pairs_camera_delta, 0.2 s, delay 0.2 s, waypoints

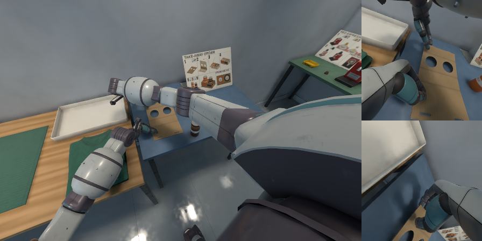R -247 -121 969, 66 52 55, -22 -57 79, 34, tips 22 30 153, 30 85 155, 6 85 154. L -170 64 865, 70 24 67, 57 39 -73, 0, tips 21 -45 154, 26 -59 153, 9 -55 79. Base. Head -38 50. Camera 719, 0 -64 -76

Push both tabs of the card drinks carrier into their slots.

R: position x=+8 y=-2 z=-6 rotation rx=-0.3 ry=-11.3 rz=-13.4 grip=-3 thumb thumb_x=+0 thumb_y=-1 thumb_z=+0 index index_x=+0 index_y=+0 index_z=+0 middle middle_x=+0 middle_y=-6 middle_z=-2 | L: position x=+2 y=+11 z=+9 rotation rx=-0.8 ry=-1.1 rz=-0.3 thumb thumb_x=+2 thumb_y=-18 thumb_z=-6 index index_x=+1 index_y=+9 index_z=-4 middle middle_x=+0 middle_y=+1 middle_z=+1 | base forward=+0 left=+0 turn_left=+0.0
